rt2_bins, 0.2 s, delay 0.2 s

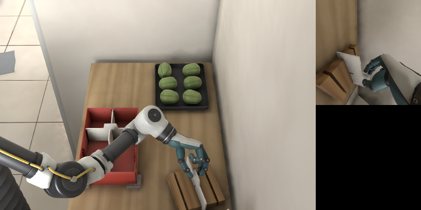R 316 -712 95, -61 -50 -62, 65 -76 -2, 17, tips 15 31 125, 24 63 126, 6 63 125, -10 40 66, -21 39 59. Base. Camera -329 -853 1140, 62 25 -74, 38 -93 0

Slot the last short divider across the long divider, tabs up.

0 128 128 128 128 128 128 244 128 131 128 128 125 128 128 126 128 128 128 128 128 128 128 128 128 128
